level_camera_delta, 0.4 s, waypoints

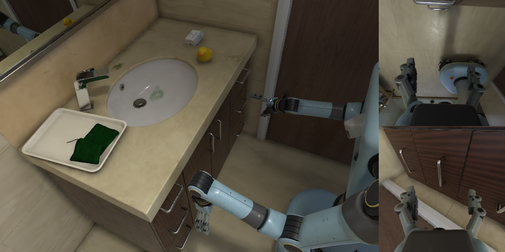R 269 1067 1042, -56 54 63, -51 -82 26, 104. L -10 1004 410, 10 99 -5, 46 0 89, 104. Camera 1241, -7 76 65, 100 9 0

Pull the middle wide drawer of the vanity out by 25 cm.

R499510501500500501500 L502515499500500499500
